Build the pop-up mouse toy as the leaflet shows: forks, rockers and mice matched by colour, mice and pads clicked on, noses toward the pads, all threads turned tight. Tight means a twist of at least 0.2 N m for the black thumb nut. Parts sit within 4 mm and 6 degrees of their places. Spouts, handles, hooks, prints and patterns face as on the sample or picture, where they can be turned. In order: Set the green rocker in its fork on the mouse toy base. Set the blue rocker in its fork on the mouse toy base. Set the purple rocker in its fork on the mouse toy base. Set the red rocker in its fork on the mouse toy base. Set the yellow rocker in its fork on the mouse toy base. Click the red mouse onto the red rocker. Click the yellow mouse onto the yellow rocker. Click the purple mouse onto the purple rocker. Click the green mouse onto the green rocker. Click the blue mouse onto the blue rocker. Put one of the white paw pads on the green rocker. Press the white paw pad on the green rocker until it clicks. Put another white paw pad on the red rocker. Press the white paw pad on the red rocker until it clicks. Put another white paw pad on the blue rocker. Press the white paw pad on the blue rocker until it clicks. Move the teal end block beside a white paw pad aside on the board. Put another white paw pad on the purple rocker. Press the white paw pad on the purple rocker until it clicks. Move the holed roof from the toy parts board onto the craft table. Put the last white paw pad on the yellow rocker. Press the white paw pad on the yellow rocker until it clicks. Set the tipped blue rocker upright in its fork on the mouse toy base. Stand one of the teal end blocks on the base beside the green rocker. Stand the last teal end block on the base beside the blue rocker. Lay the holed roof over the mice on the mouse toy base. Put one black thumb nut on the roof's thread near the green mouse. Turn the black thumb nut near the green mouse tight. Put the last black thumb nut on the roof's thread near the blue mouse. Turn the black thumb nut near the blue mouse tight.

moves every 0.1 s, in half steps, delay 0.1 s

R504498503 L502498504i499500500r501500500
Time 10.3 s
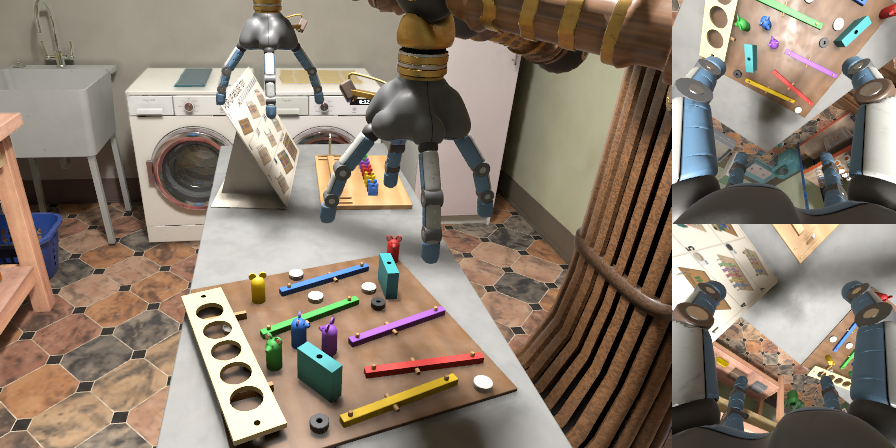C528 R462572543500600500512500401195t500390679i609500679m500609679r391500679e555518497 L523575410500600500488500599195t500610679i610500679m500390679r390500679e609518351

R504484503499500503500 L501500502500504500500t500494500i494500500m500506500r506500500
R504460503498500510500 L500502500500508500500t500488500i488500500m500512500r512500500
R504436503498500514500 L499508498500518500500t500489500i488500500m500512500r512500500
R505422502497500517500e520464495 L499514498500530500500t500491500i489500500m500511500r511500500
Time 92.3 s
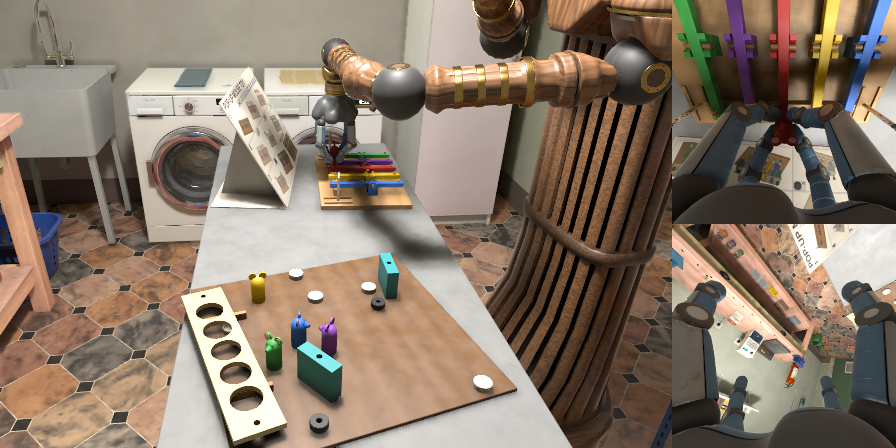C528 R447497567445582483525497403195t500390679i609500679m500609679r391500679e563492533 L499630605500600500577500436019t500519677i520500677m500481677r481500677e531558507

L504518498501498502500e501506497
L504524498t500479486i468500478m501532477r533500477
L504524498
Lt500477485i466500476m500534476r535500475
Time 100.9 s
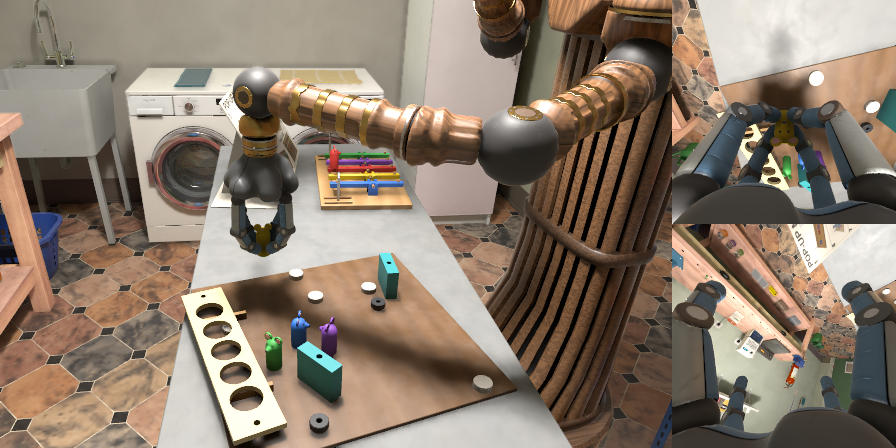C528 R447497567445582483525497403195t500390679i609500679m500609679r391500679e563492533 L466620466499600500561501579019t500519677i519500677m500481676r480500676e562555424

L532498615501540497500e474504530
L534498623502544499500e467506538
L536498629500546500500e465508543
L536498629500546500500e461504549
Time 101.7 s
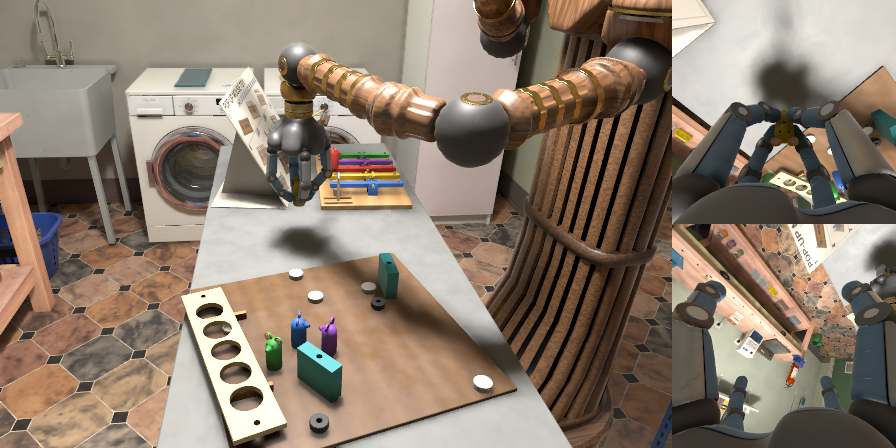C528 R447497567445582483525497403195t500390679i609500679m500609679r391500679e563492532 L480619518499600500597501524019t500519677i519500677m500481676r480500676e549555440

L535498627502548499500e460502574
L536496629502546499500e460498580
L536496629500546500500e463498586
L535498627500546500500e466500591
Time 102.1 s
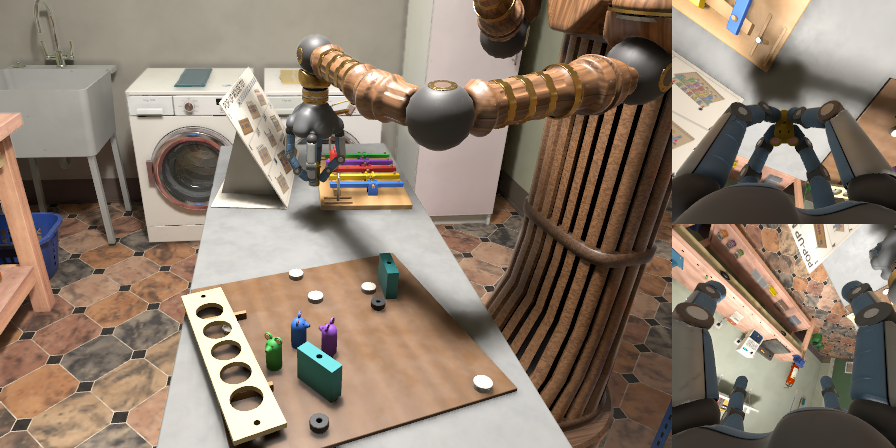C528 R447497567445582483525497403195t500390679i609500679m500609679r391500679e563492532 L488618546500600500599500487019t500519677i519500677m500481676r480500676e540554457

L536500624500544500500e469498594
L534498619502542499500e475500592
L529496604502538499500e482502584
L526498587500532500500e488500570
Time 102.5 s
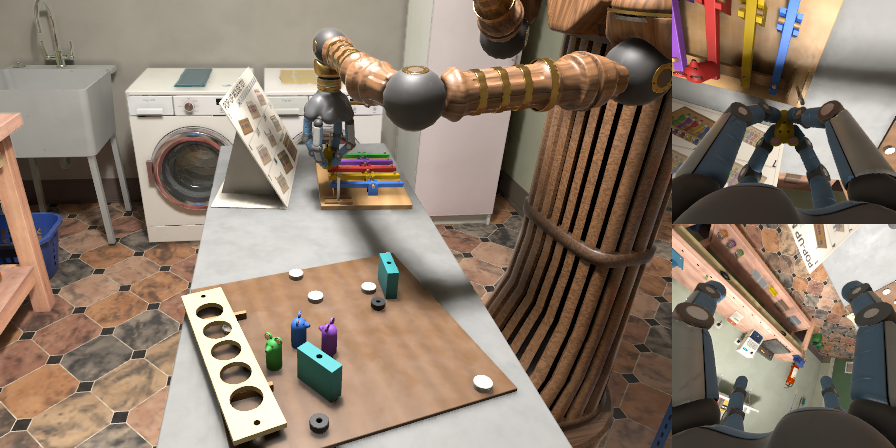C528 R447497567445582483525497403195t500390679i609500679m500609679r391500679e563492533 L495618574500600499589500454019t500519677i519500677m500481676r480500676e533553478

L521502568501524502500e492500554
L518508551503518501500e494506545
L511518532503512501500
L508528516500508500500
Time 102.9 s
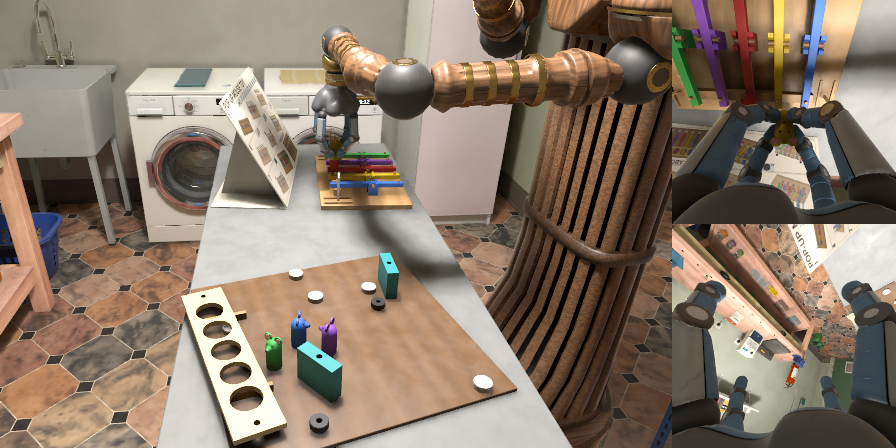C528 R447497567445582483525497403195t500390679i609500679m500609679r391500679e563492532 L500619590500600499578500437019t500519677i519500677m500481676r480500676e531553491

L504520505
L503504501503500501500
hold
hold
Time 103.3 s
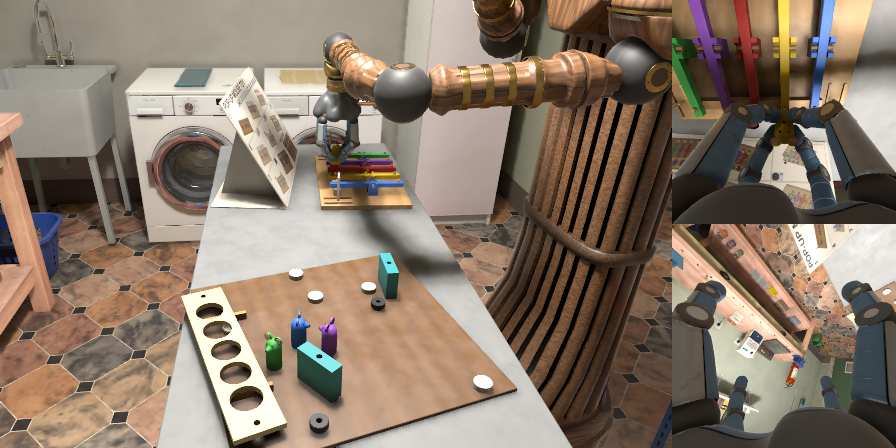C528 R447497567445582483525497403195t500390679i609500679m500609679r391500679e563492532 L500623592500600500576500435019t500519677i519500677m500481676r480500676e531555493

hold
hold
L501500497
hold
hold
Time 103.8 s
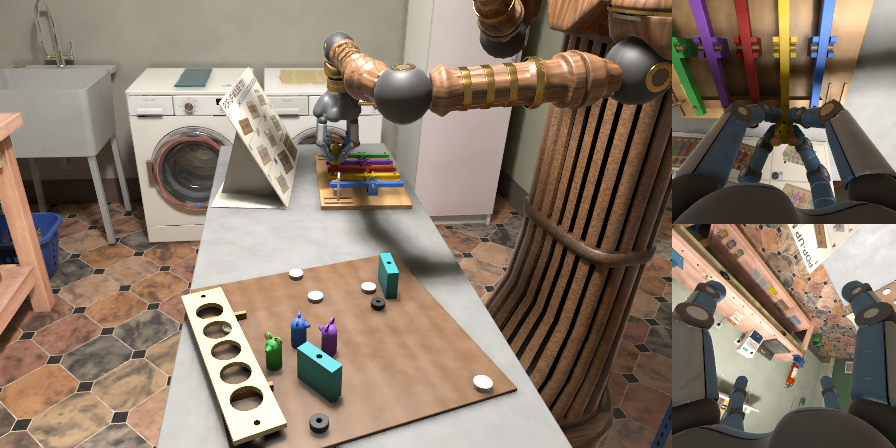C528 R447497567445582483525497403195t500390679i609500679m500609679r391500679e563492532 L500623592500600500576500435019t500519677i519500677m500481676r480500676e531556493

hold
L504510498
L503524496
L503532496
L502532499
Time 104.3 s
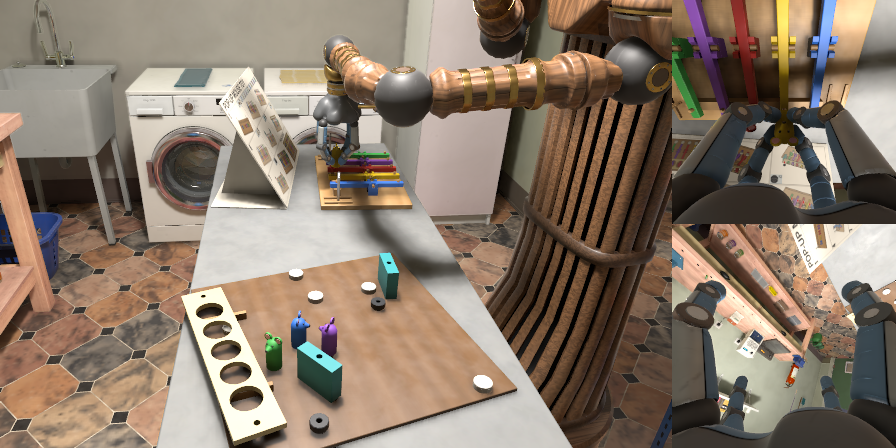C528 R447497567445582483525497403195t500390679i609500679m500609679r391500679e563492532 L500626592500600500576500435019t500519677i519500677m500481676r480500676e531557492

L502528499e501510502
L502522499
L502518499
L504524500
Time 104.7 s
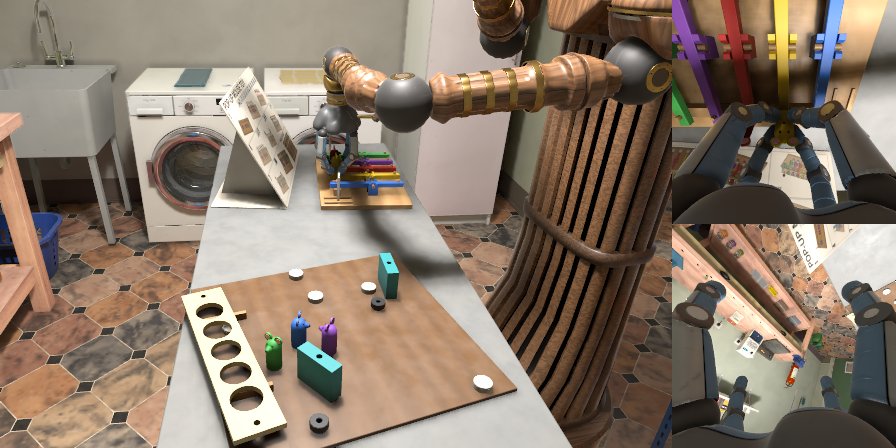C528 R447497567445582483525497403195t500390679i609500679m500609679r391500679e563492532 L500632591500600500576500435019t500519677i519500676m500481676r480500676e532560492

L503524501
L502524499
hold
hold
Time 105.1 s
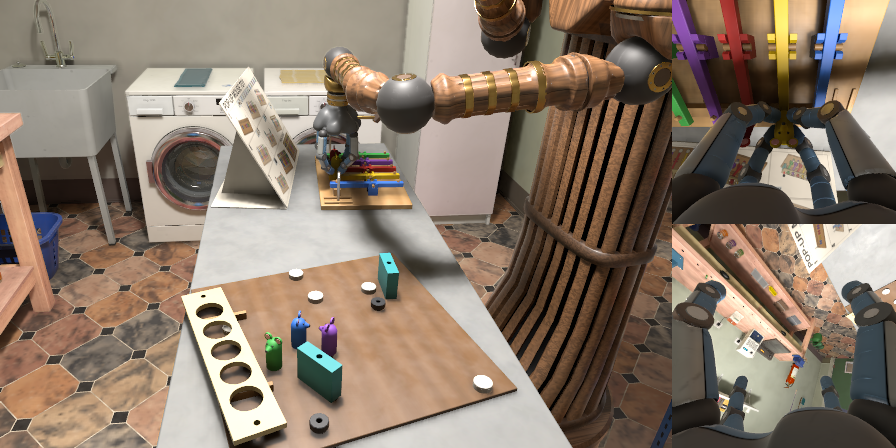C528 R447496567445582483525497403195t500390679i609500679m500609679r391500679e562492532 L500632591499600501576501435019t500519676i519500676m500481676r480500676e532560492

L503510501497502499500
L503500501t500482489i472500482m500528482r528500482
L504498503t500494497i490500495m500510495r510500495
L503496501t500501500i501500500m500499500r500499500
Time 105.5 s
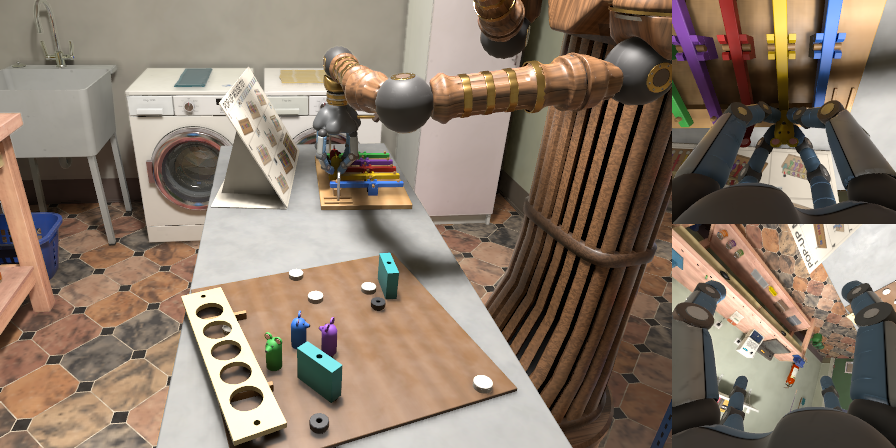C528 R447497567445582483525497403195t500390679i609500679m500609679r391500679e562492533 L500632591500600500575500434019t500519676i519500676m499481676r480500676e532560493

Lr499500500
Lt500501499i501500499m500499499r499500499
Lt500501499i501500499m500499499r499500499
Lt500501499m500499499r499500499
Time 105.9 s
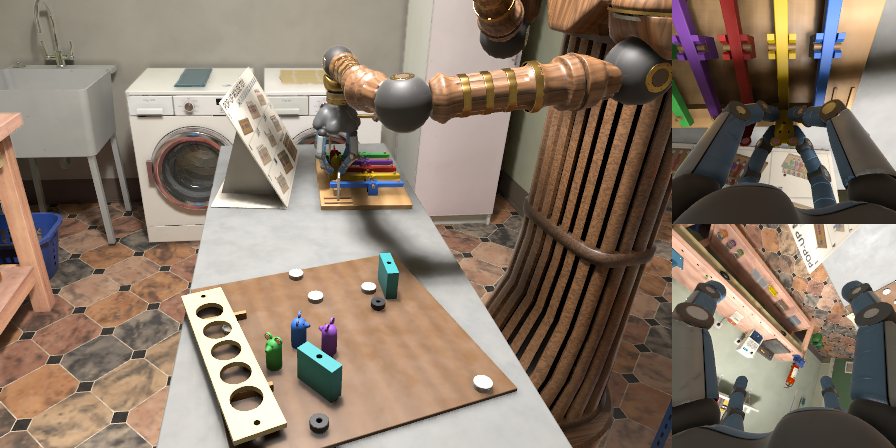C528 R447497567445582483525497403195t500390679i609500679m500609679r391500679e563492533 L500632591500600500575500434024t500522677i521500677m500478677r478500677e532560493

Li501500500m500499500
L503494501
L503476501
L504452498
L503430492500498500500e497464493
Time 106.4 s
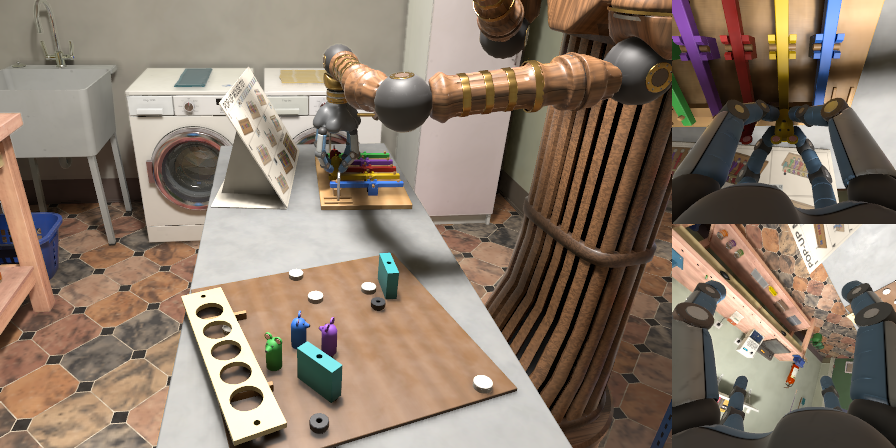C528 R447497567445582483525497403195t500390679i609500679m500609679r391500679e563492533 L500630592500600500575500434026t500523676i522500676m500477676r477500676e531559493

L501422484500494500500t500502500i502500500m500498500r499500500e498460486
L500442467500486500500t500504501i505500501m500496501r496500501e502472466
L503474450500478500500t500505502i506500502m500495502r495500502e506490451
L502492428500468500500t500505502i505500502m500495502r495500502e511502433
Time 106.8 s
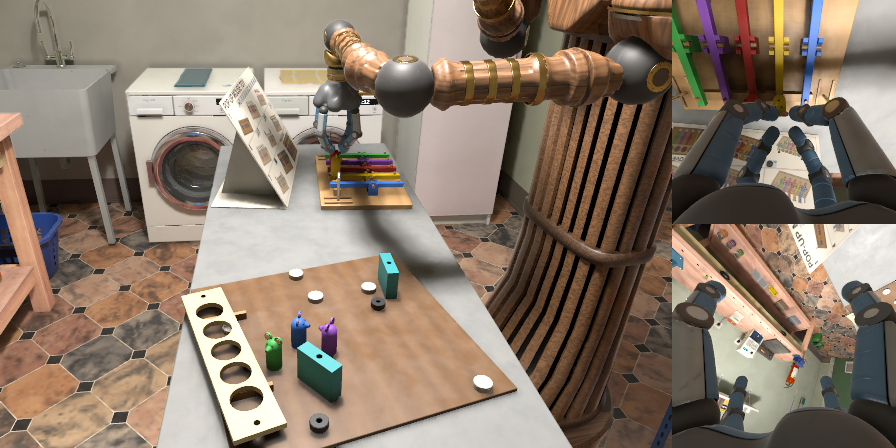C528 R447497567445582483525497403195t500390679i609500679m500609679r391500679e563492533 L500615588500600500579500438029t500524676i524500676m500476677r476500676e531551489

L500498410499460498500e516508422
L499502390499452498500t500502501i502500501r498500501e525512402
L501502376500446500500e534510389
L501502367500442500500r499500501e542514387
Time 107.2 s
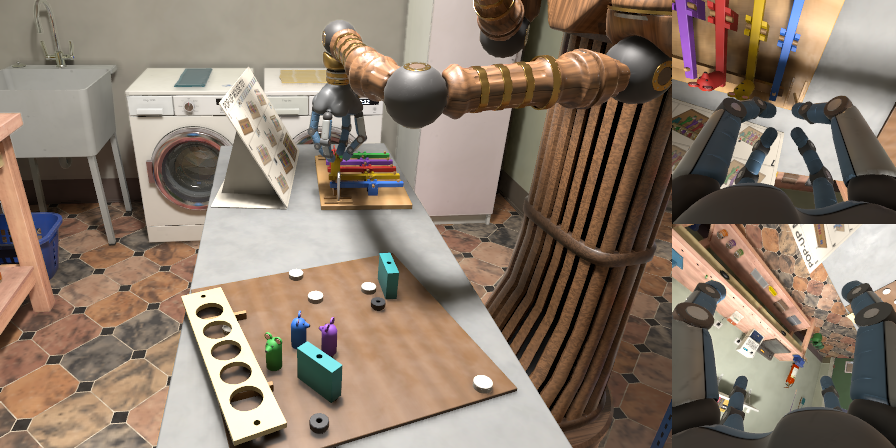C528 R447497567445582483526497403195t500390679i609500679m500609679r391500679e563492532 L500614568500600500594500465038t500529678i529500678m500471678r471500678e535552471

L499500366499440498500e547514394
L501502365499438498500e553514398
L500502363499438498500e561510399
L498502364499440498500e563510408
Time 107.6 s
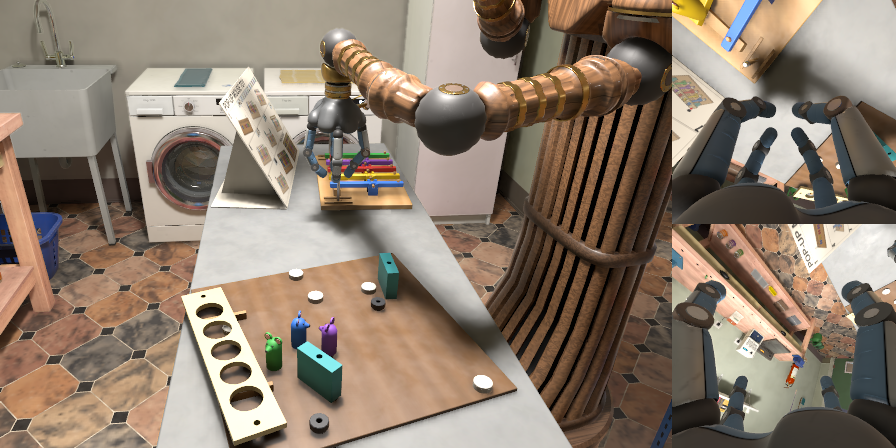C528 R447497567445582483525497403195t500390679i609500679m500609679r391500679e563492533 L500615538500600500599500511039t500530679i529500679m500471678r470500679e546555445

L499502366497440499500e565508417
L499502366498440501500e569508421
L500502368500440500500e572510427
L500500368499440498500e568508437
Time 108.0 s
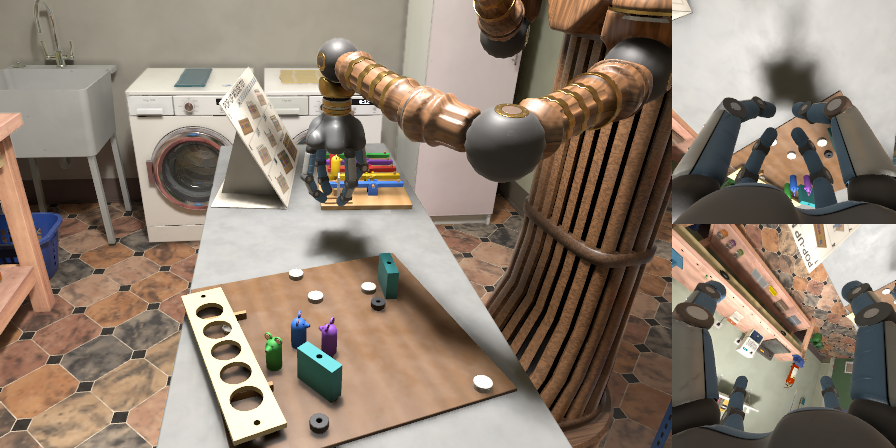C528 R447497567445582483525497403195t500390679i609500679m500609679r391500679e563492532 L499616511500600500587500550039t500530679i529500679m500471678r470500679e562556425

L499500366497440499500e567506444
L499502366498440501500e568504448
L500502368498440501500e566502453
L500500368498440501500e558508464
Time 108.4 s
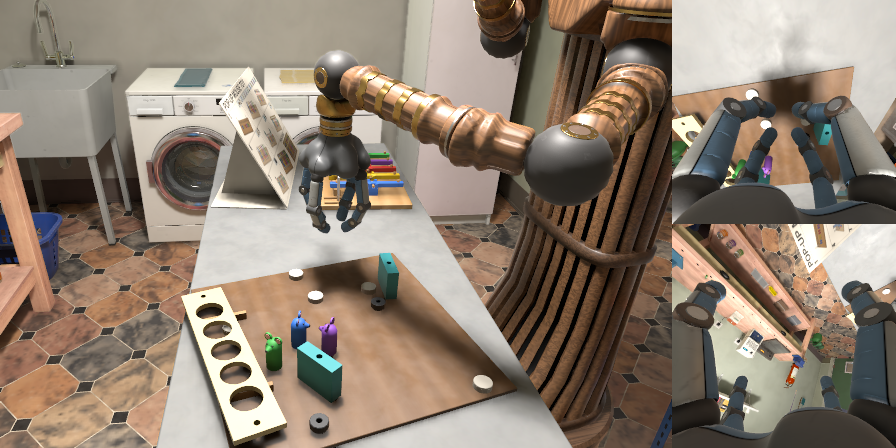C528 R447497567445582483525497403195t500390679i609500679m500609679r391500679e563492533 L498616477500600501550500587039t500530679i529500679m500471678r470500679e578558410

L498500368498440501500e555504467
L499500370499442498500e547500473
L499500375497446499500e540504481
L499498390498452501500e529500486
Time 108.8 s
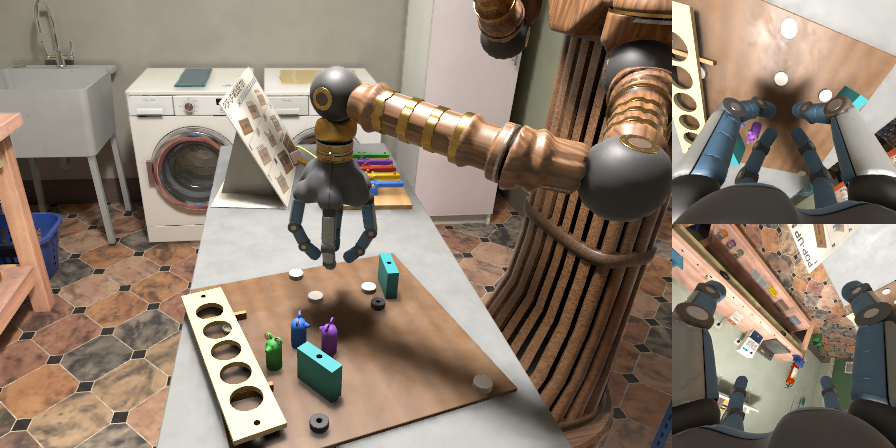C528 R447497567445582483525497403195t500390679i609500679m500609679r391500679e562492533 L498617447500600501505499600039t500530679i529500679m500471678r470500679e592559402

L501500409498458501500e522500490
L501504431498466501500e513502494
L500506449498476501500
L501518469498486501500
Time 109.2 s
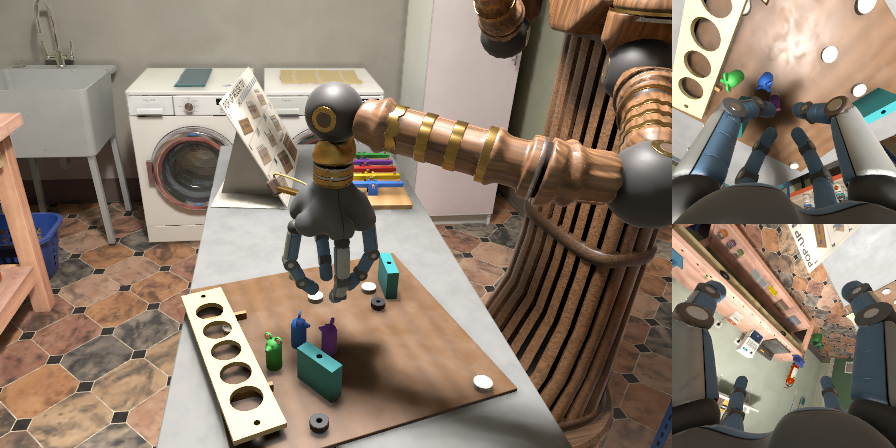C528 R447497567445582483525497403195t500390679i609500679m500609679r391500679e562492533 L497618425500600501472499596039t500530679i529500679m500471678r470500679e598559399

L499528485498492501500
L500520496
hold
hold
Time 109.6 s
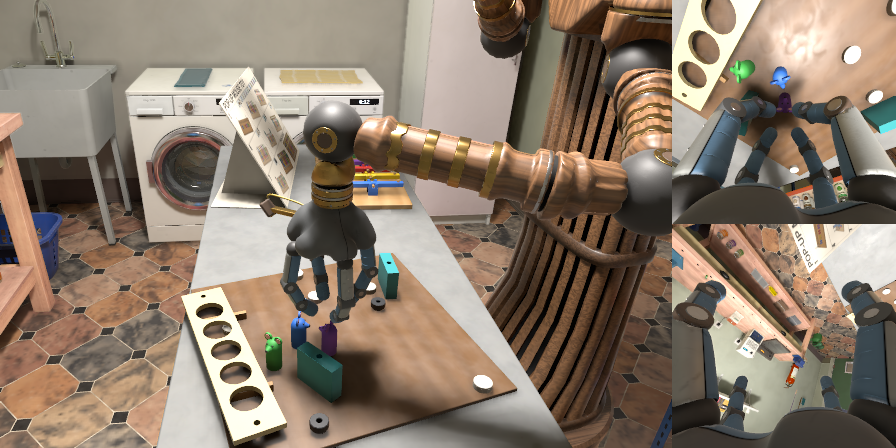C528 R447497567445582483525497403195t500390679i609500679m500609679r391500679e562492533 L497622420500600501465499594039t500530679i529500679m500471678r470500679e599562399

hold
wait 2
L502498504
L503496505
hold
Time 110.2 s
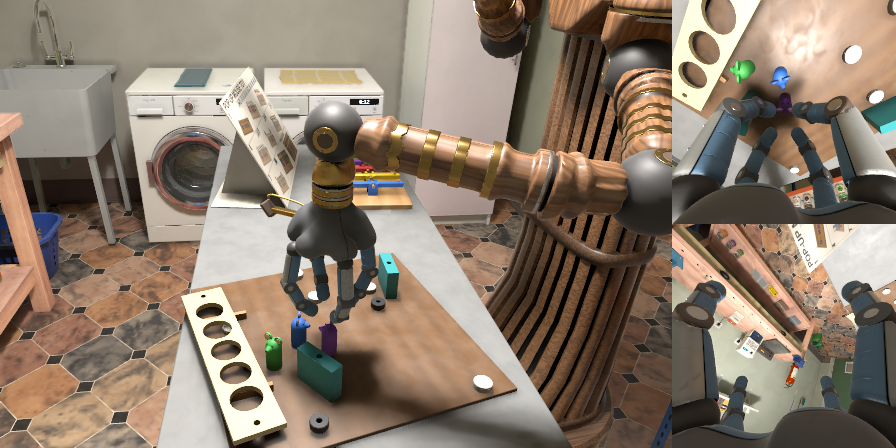C528 R447497567445582483525497403195t500390679i609500679m500609679r391500679e562492533 L497623420500600500465500594039t500530679i529500679m500471678r470500679e600562399

hold
hold
L502508504
L502520504
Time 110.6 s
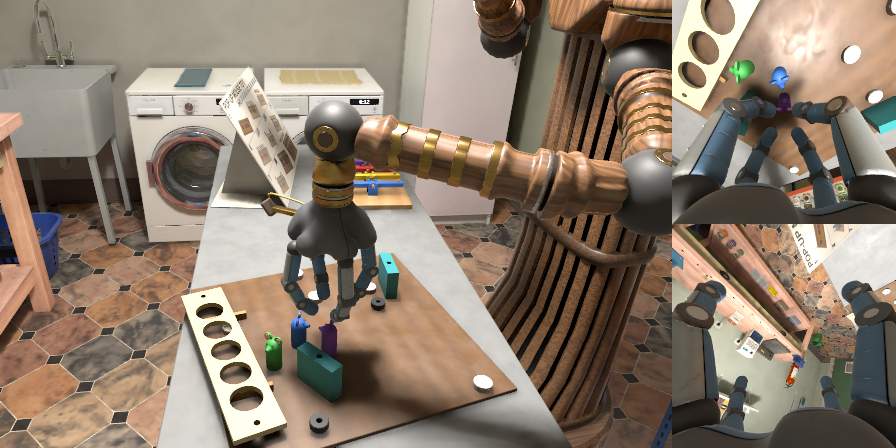C528 R447497567445582483525497403195t500390679i609500679m500609679r391500679e562492533 L497623420500600500465500594039t500530679i529500679m500471678r470500679e600562399

L502538504
L504554503e498524505
L504564503
L501560502498498501500t500498500i498500500m500502500r503500499
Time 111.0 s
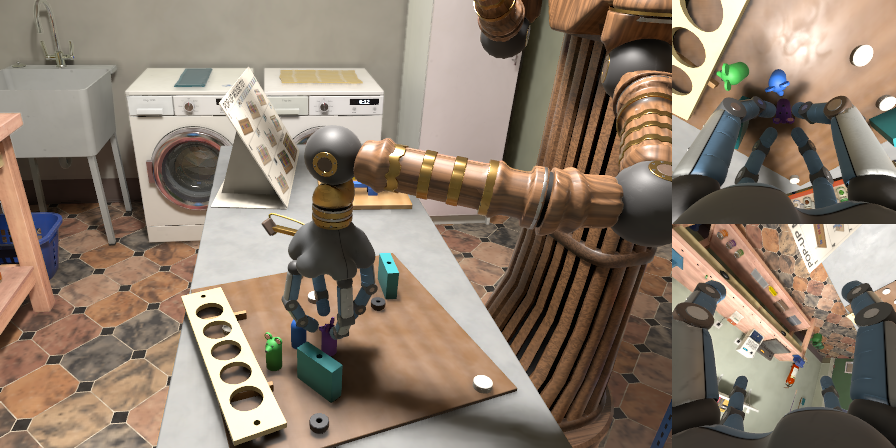C528 R447497567445582483525497403195t500390679i609500679m500609679r391500679e562492533 L498631420500600501465500594039t500530679i529500679m500471678r470500679e600566400

L501544502t500495500i495500500m500504500r505500499
L502524504r505500500
L502508504t500495500i495500500m500504500r504500500
Lt500496500i496500500m500504500r504500500
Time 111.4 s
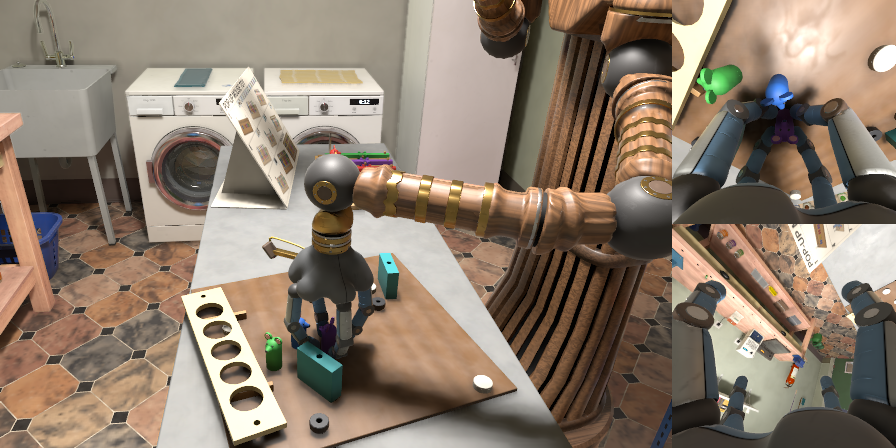C528 R447497567445582483525497403195t500390679i609500679m500609679r391500679e562492533 L497642420500600500464500593031t500525679i525500679m500474678r474500679e600571401

Lt500499500i499500500m500501500r501500500
Lt500493497i488500495m500511495r512500495
Lt500498500i498500500m500502500r502500500
Lt500497499i495500498m500505498r505500498
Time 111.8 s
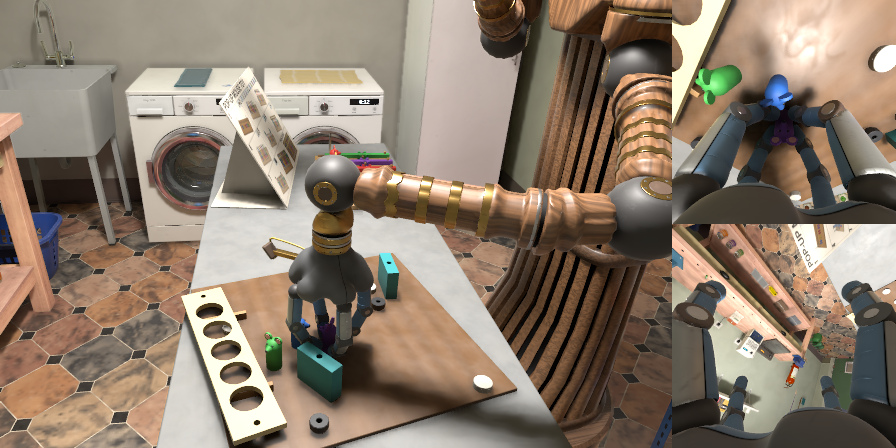C528 R447497567445582483525497403195t500390679i609500679m500609679r391500679e562492533 L497642420500600500464500593023t500521678i521500678m500479677r479500678e600572401

Lt500487492i480500488m500519489r520500488
Lt500477485i466500476m500533477r533500477
Lt500477485r533500477
Li466500477m501533478r533500477
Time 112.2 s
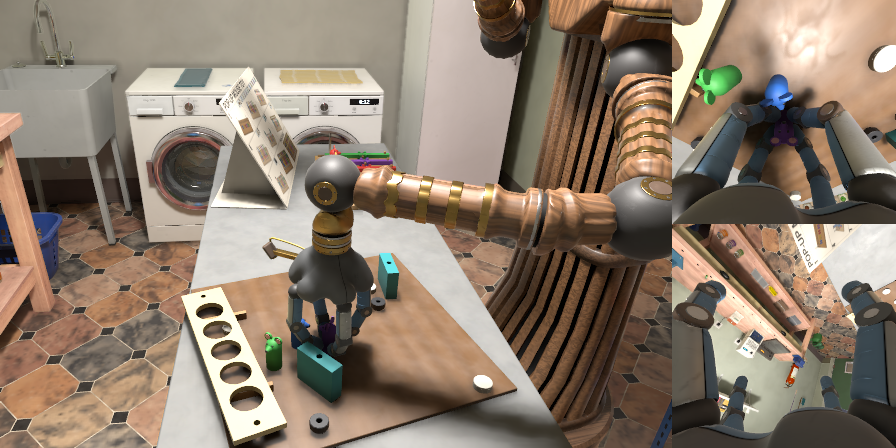C528 R447497567445582483525497403195t500390679i609500679m500609679r391500679e562492533 L497642420500600500464500593020t500519677i519500677m499480677r480500677e600572401

Lt500477485i465501475m501534476r535500475
Lt500476484i464501474m501535475r535500474
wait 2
L502474504
L503446505500502500500e494474496
L503418516500506500500e489456494
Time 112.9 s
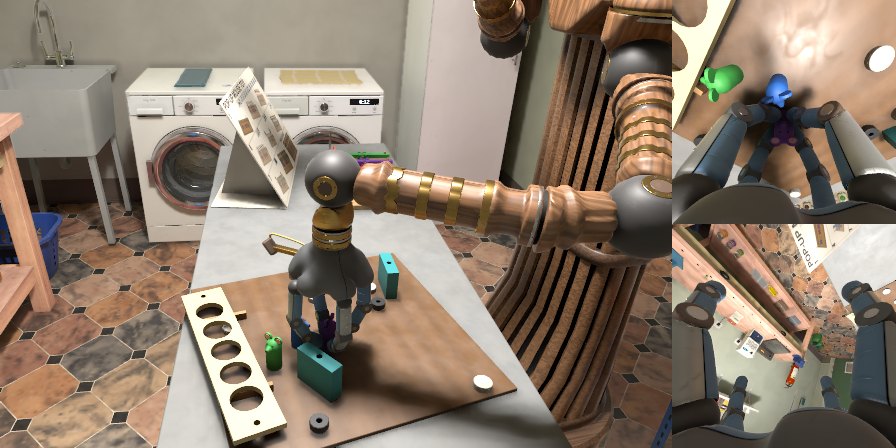C528 R447497567445582483525497403195t500390679i609500679m500609679r391500679e562492533 L497638420500600500465500594019t500519677i519500677m500480676r480500677e600571401

L502404532500512500500e483450497
L501418553500518500500
L502444570499526498500
L500472590499534498500e467490514
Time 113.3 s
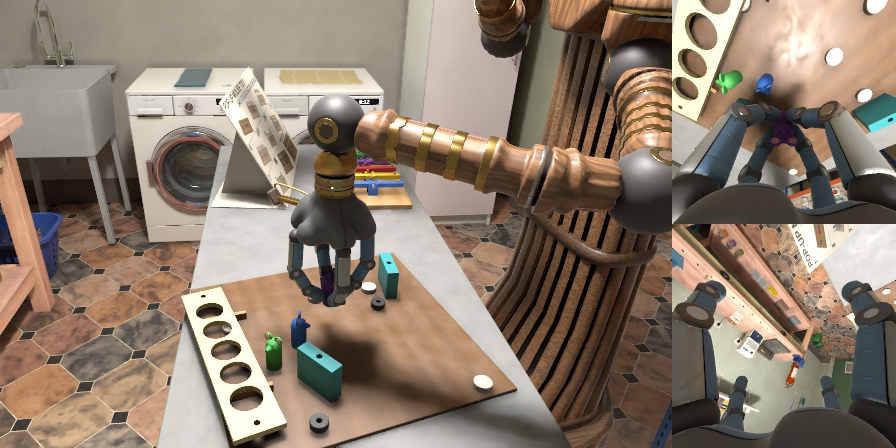C528 R447496567445582483525497403195t500390679i609500679m500609679r391500679e562492533 L498622427499600500473500596019t500519677i519500677m500480676r480500677e599561400

L499488606502540499500e460498519
L502494623502546499500e450502526
L503494633500548500500e442500532
L503494638500550500500e436498537
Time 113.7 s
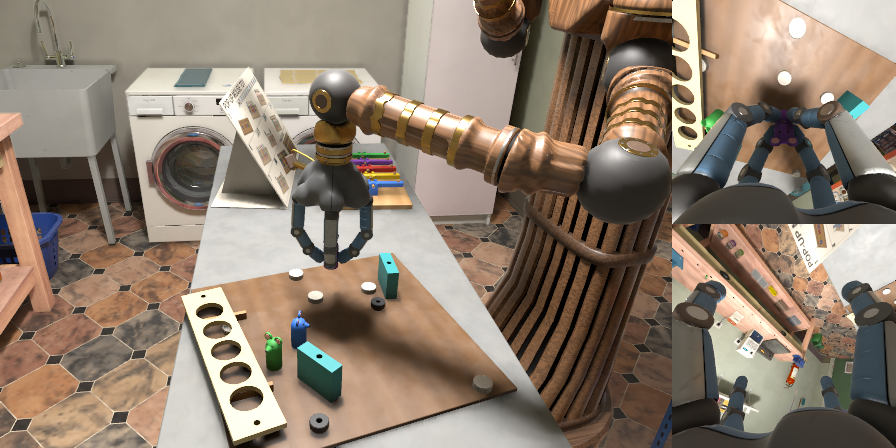C528 R447497567445582483525497403195t500390679i609500679m500609679r391500679e562492533 L498618453500600500508500600019t500519677i519500677m500480676r480500677e590560403

L503492638502552499500e430498544
L502492636502552499500e428498549
L500492637502552499500e426494555
L501492639500550500500e423494563
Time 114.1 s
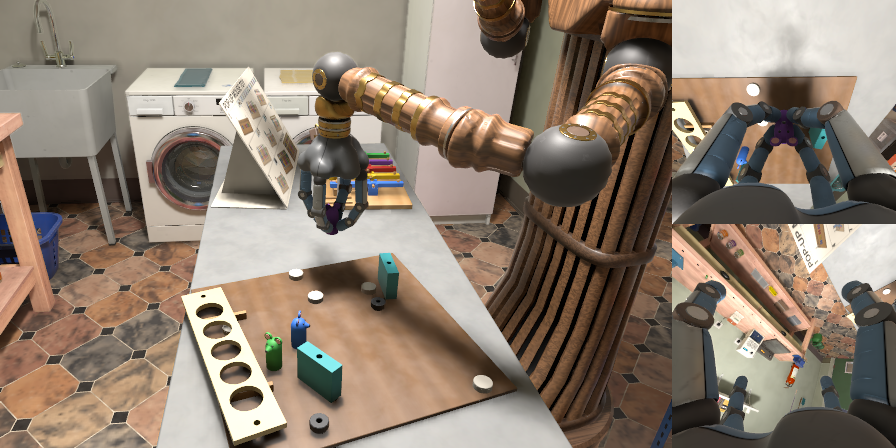C528 R447497567445582483525497403195t500390679i609500679m500609679r391500679e562492533 L498617480500600500542500591019t500519677i519500677m500480676r480500677e576558412

L503492638500550500500e424496569
L503494638502552499500e427498574
L502494636502552499500e429496580
L502494636502550499500e431496588
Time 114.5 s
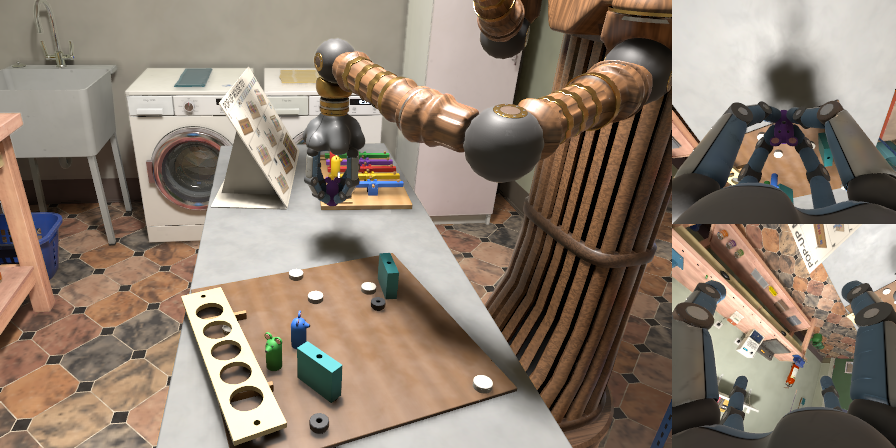C528 R447497567445582483525497403195t500390679i609500679m500609679r391500679e563492533 L498616514500600499577500564019t500519677i519500677m500480676r480500677e559556427

L503492638501550502500e435496592
L503492638501552502500e439494600
L501492639501552502500e443490604
L501494639502550499500e448490611
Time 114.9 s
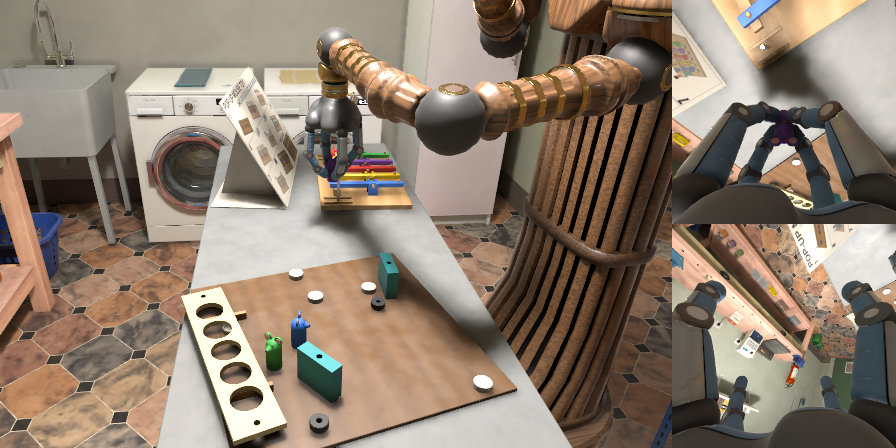C528 R447497567445582483525497403195t500390679i609500679m500609679r391500679e563492532 L498614544500600499596500529019t500519677i519500677m500480676r480500677e544554448

L502494636502550499500e456494613
L504492635501552502500e464496616
L504494635501552502500e469492623
L502494636501550502500e478490618
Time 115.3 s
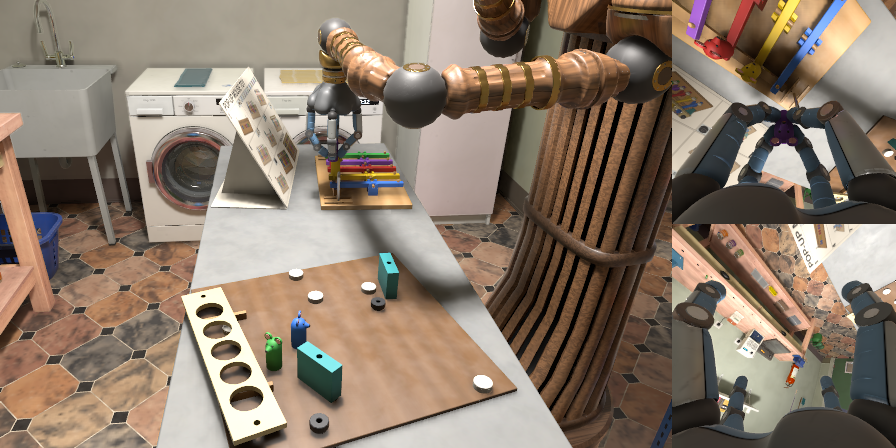C528 R447497567445582483525497403195t500390679i609500679m500609679r391500679e563492532 L498613575501600499599499489019t500519677i519500677m500480676r480500677e534552474

L502494632503550501500e485492620
L502492623503548501500e494492613
L502494612501542502500e501490606
L501496592502534504500
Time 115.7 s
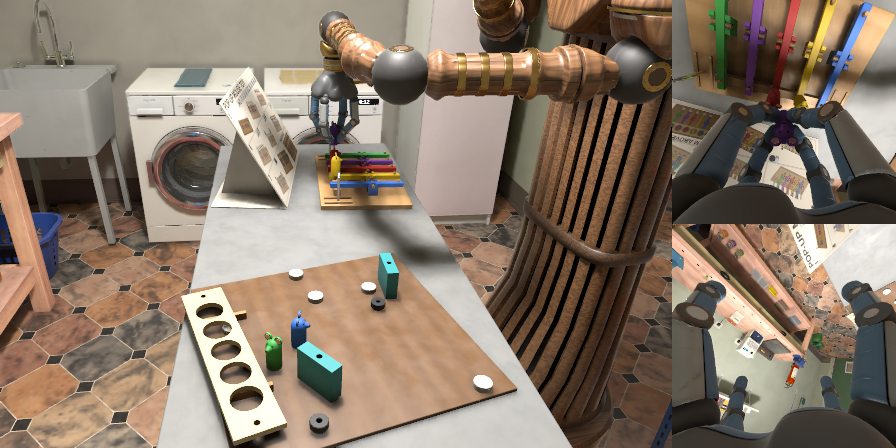C528 R447497567445582483525497403195t500390679i609500679m500609679r391500679e563492532 L498612603501600499588499453019t500519677i519500677m500480676r480500677e530549502

L501500572502528504500
L501518550503520501500
L502542532503514501500i464500473
L501552515
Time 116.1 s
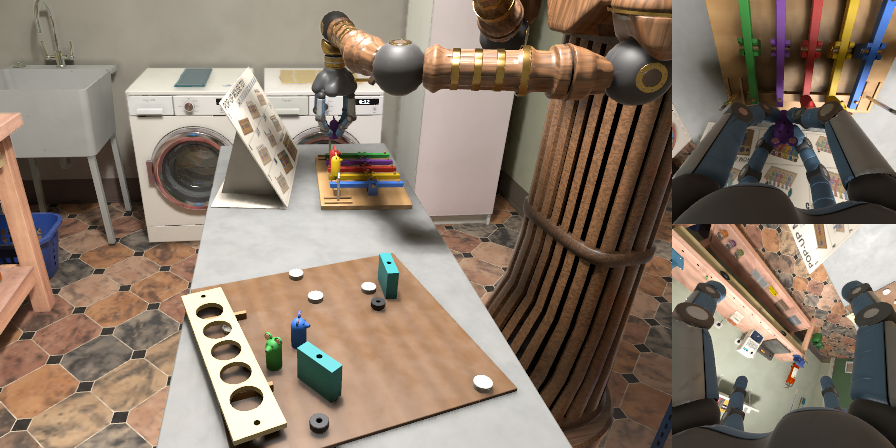C528 R447497568445582483525497403195t500390679i609500679m500609679r391500679e563492533 L499615619501600499577499437019t500519677i519500677m500480676r480500677e532549520

L502548504e502522504
L502526499
L504506498
L504498498
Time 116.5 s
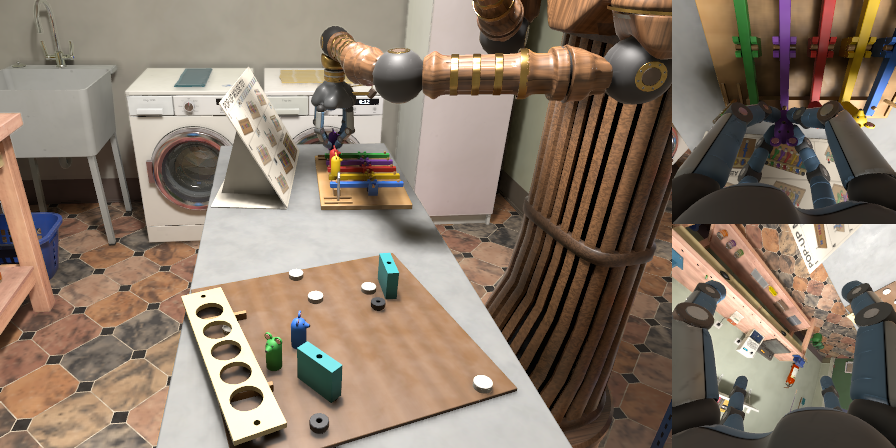C528 R447497567445582483525497403195t500390679i609500679m500609679r391500679e563492532 L498623620500600500576500435019t500519677i519500677m500480676r480500677e532553522

hold
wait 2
L503498496
L502498495
hold
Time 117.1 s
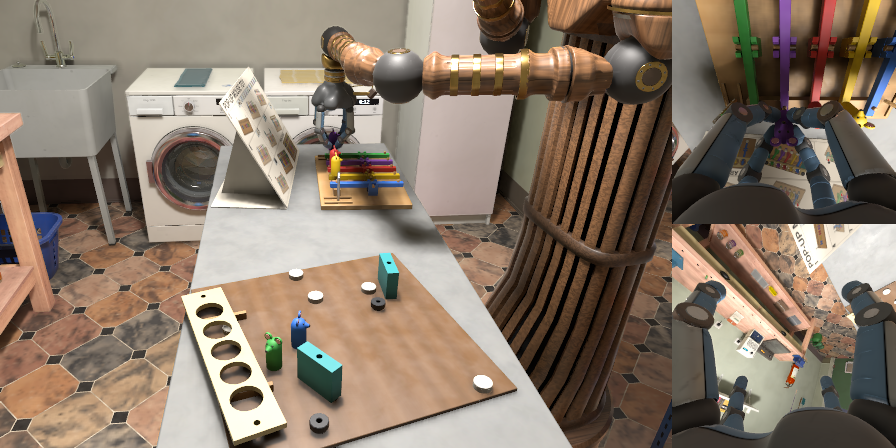C528 R447497567445582483525497403195t500390679i609500679m500609679r391500679e563492532 L498623620500600500576500435019t500519677i519500677m500480676r480500677e532553521

hold
L504498498
hold
L504506498
L503518501
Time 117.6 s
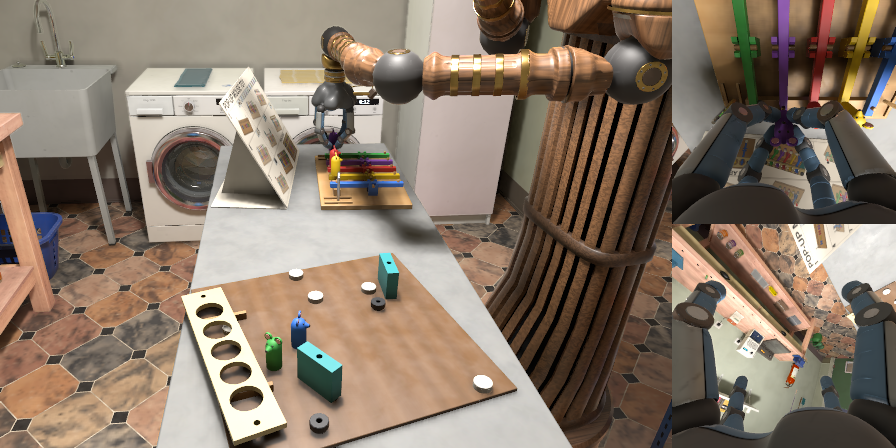C528 R447497567445582483525497403195t500390679i609500679m500609679r391500679e563492532 L498624619500600500576500435019t500519677i519500677m500480676r480500677e532554521

L503526501
L504530498
L504528498
L502524499
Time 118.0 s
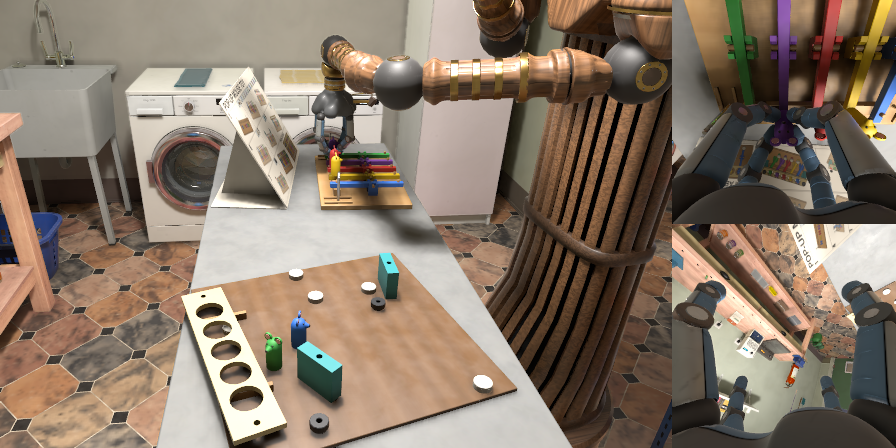C528 R447497567445582483525497403195t500390679i609500679m500609679r391500679e563492532 L498630620500600500576500436019t500519677i519500677m500480676r480500677e533557521

L502522499
L504522498
L504524498
L503524501
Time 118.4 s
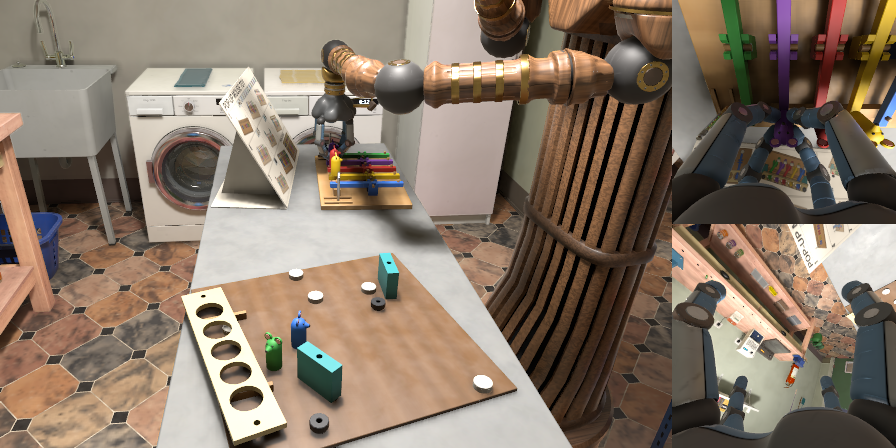C528 R447496567445582483525497403195t500390679i609500679m500609679r391500679e563492532 L498632620499600501576501436019t500519676i519499676m499480676r480500676e533559521

hold
hold
hold
L504512498e499502503
